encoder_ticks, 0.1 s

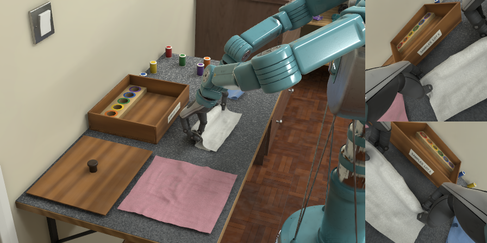R joints 63 -9 -83 57 35 -74 71, 490 89 28, -25 -1 -97, 97 0 -25, 0, tips 16 29 123, 21 43 123, 4 43 123. L joints 76 51 -103 94 51 -49 61, 491 281 29, -24 0 -97, -97 0 24, 0, tips 19 -48 121, 21 -62 123, 5 -46 125. Torso joints 336. Base. Camera 101 1450 845, 30 -79 -53, -93 -36 1
2764,1946,1100,2694,2441,1211,2852,0,16,29,123,21,43,123,4,43,123,2914,2632,872,3116,2633,1490,2738,0,19,-48,121,21,-62,123,5,-46,125,336,0,0,2048

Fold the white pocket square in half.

2764,1945,1101,2691,2440,1213,2850,0,17,41,120,19,35,119,4,41,122,2916,2630,872,3112,2639,1490,2733,0,17,-53,119,21,-60,123,5,-41,123,336,0,0,2048
